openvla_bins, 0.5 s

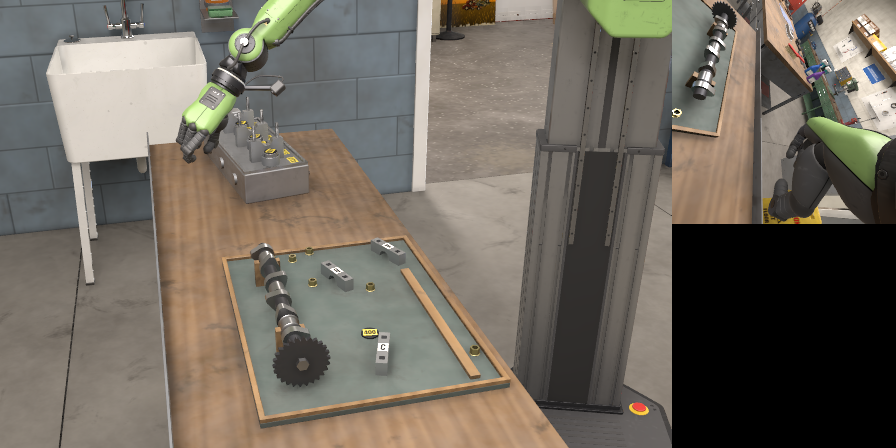R -259 -123 1482, -35 76 54, -41 40 -82, 20, tips 17 22 107, 17 72 107, 6 44 74, -10 41 66. Base. Camera 1562, -1 -90 -43

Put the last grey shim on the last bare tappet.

128 128 128 128 128 128 54 128 128 128 128 128 128 128 128 128 128 128 128 158 132 184
